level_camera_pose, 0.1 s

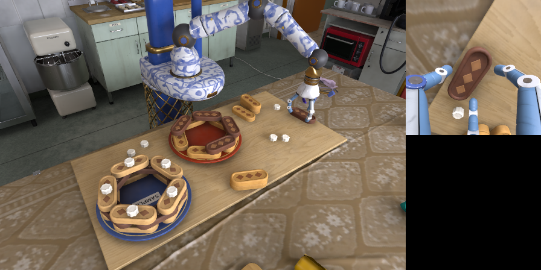R 446 661 997, -1 100 0, -80 -1 -60, 85, tips 0 -51 146, 44 25 147, -44 25 147. Base. Camera 706, 0 62 78, 100 1 0
R611665499499600500420499440085t500500500i500500500m500500500 B500500500

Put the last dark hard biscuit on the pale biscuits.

R611669499499600500420499440086
